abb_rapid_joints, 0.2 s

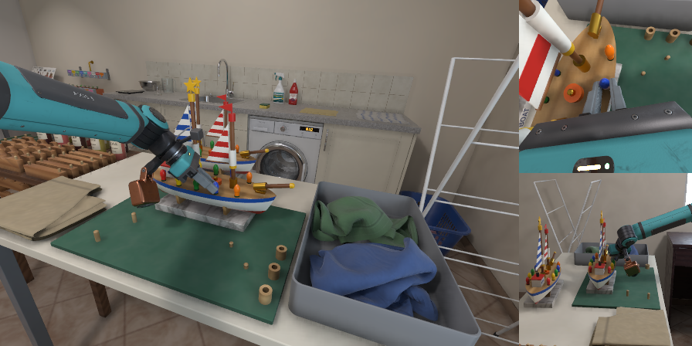R joints -11 9 101 -48 63 -89, 794 -3 134, 35 -60 -72, -86 -50 0, 16. Base. Camera 276 -338 443, 86 33 -40, 38 -92 5
MoveAbsJ [-11.3,8.7,101.1,-47.7,62.8,-88.6], vmax, fine, tool0;
g_MoveTo 16.0;
Set_base [0.0,0.0,0.0];

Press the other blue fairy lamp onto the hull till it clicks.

MoveAbsJ [-11.1,9.0,101.1,-46.5,62.8,-89.4], vmax, fine, tool0;
g_MoveTo 0.0;
Set_base [0.0,0.1,0.0];
